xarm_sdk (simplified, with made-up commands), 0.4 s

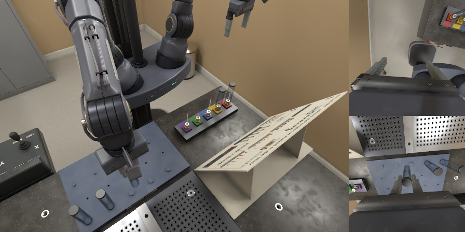R 501 -393 153, 0 0 -100, -12 -99 0, 25. L 311 300 239, 0 0 -100, 0 -100 0, 110. Base. Camera 762 -464 664, -48 43 -77, 67 74 0
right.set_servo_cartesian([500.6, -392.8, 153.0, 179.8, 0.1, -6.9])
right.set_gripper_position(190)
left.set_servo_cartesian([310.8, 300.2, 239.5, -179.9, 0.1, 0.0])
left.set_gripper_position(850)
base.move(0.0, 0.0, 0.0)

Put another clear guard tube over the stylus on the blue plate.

right.set_servo_cartesian([489.5, -299.7, 187.5, 179.9, 0.2, -6.9])
right.set_gripper_position(0)
left.set_servo_cartesian([310.9, 300.6, 239.3, -180.0, 0.0, 0.0])
